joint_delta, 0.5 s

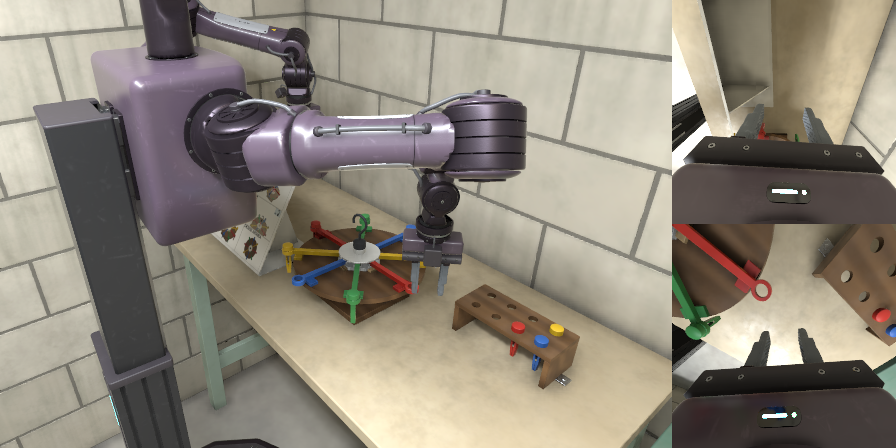R joints 104 53 -123 113 -67 0 99, 419 -244 162, -1 1 -100, 74 -67 -1, 40. L joints 131 56 -138 103 -72 18 -139, 473 339 271, 0 0 -100, 100 0 0, 56. Torso joints 842. Base. Camera -182 -817 743, 49 73 -47, 83 -56 -1

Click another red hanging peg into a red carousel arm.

R460463475215541590274500 L498501499501502498501500 T502 B500500500
